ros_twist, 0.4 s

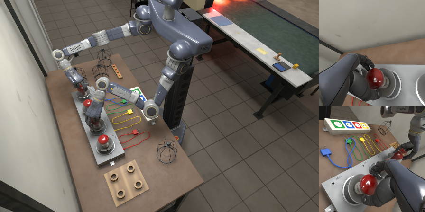R 576 -145 149, 0 0 -100, -44 90 0, 61, tips 15 9 125, 23 85 126, 6 85 126, -10 40 66, -21 39 60. L 575 147 145, 0 0 -100, -81 -58 0, 61, tips 15 -9 124, 24 -85 126, 6 -85 125, -10 -40 66, -21 -39 60. Base. Camera 610 877 1117, -34 -52 -78, -88 48 6

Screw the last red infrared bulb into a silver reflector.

right_twist: {linear: {x: 0.003, y: 0.000, z: -0.009}, angular: {x: 0.00, y: 0.00, z: 0.00}}
right_gripper: {position: 0.061}
right_thumb: {thumb_x: 0.000, thumb_y: 0.000, thumb_z: 0.000}
right_index: {index_x: 0.000, index_y: 0.000, index_z: 0.000}
right_middle: {middle_x: 0.000, middle_y: 0.000, middle_z: 0.000}
right_ring: {ring_x: 0.000, ring_y: 0.000, ring_z: 0.000}
right_little: {little_x: 0.000, little_y: 0.000, little_z: 0.000}
left_twist: {linear: {x: 0.000, y: 0.000, z: 0.000}, angular: {x: 0.00, y: 0.00, z: 0.00}}
left_gripper: {position: 0.061}
left_thumb: {thumb_x: 0.000, thumb_y: 0.000, thumb_z: 0.000}
left_index: {index_x: 0.000, index_y: 0.000, index_z: 0.000}
left_middle: {middle_x: 0.000, middle_y: 0.000, middle_z: 0.000}
left_ring: {ring_x: 0.000, ring_y: 0.000, ring_z: 0.000}
left_little: {little_x: 0.000, little_y: 0.000, little_z: 0.000}
cmd_vel: {linear: {x: 0.000, y: 0.000}, angular: {z: 0.000}}
